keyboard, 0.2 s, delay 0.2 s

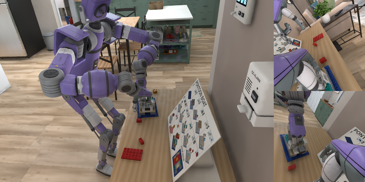R -14 595 819, -5 100 6, 80 0 61, 51, tips 15 2 124, 15 91 125, 6 44 74, -10 40 66. L -29 686 992, 0 100 1, -2 -1 100, 14, tips 15 -27 124, 15 -68 125, 7 -45 63, -10 -43 56. Base. Camera 761, -4 52 85, 100 7 0

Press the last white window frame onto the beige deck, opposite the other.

L> a1 f4 x14
